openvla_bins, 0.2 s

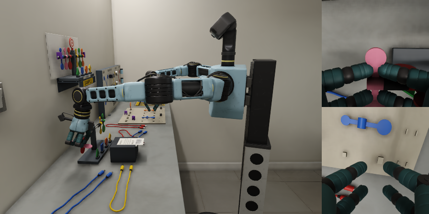R -61 11 1503, 0 97 24, 98 -4 17, 20, tips 19 -18 132, 19 18 131, -19 18 131, -19 -18 132. L -336 165 901, -21 95 25, 8 -24 97, 4, tips 19 10 108, 19 -10 108, -19 -10 108, -19 10 108. Base. Camera 470, 0 -97 -24

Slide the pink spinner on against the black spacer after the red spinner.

128 128 128 128 128 128 45 128 128 128 128 128 128 128 128 128 128 128 128 128 127 131 128 128 128 0 128 128 128 128 128 128 128 128 128 128 128 128 128 128 128
